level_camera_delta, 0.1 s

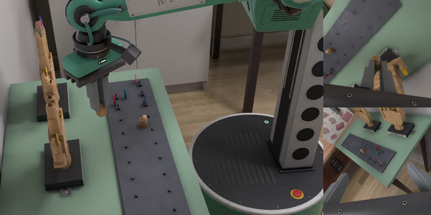R -66 526 1305, -24 55 -80, -80 36 49, 110. L -127 568 738, 0 100 0, -71 0 -70, 11. Base. Camera 787, 0 62 79, 100 0 0

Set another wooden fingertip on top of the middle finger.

R500500500500500500500 L467468515499541500489 B500500500
